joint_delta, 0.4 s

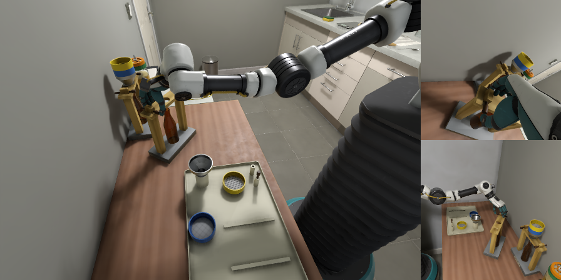R joints 55 21 45 -23 -72 53, 619 -548 252, 5 -12 -99, 40 -91 13, 55, tips 15 17 125, 21 90 126, 4 85 125, -12 91 122, -28 94 108. Torso joints 435. Base. Camera 739 25 619, -37 -63 -69, -85 53 -3

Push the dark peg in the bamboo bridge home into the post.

R499499498502499500529t500480500i500506498m500511499r500505500l500504499 B500500500
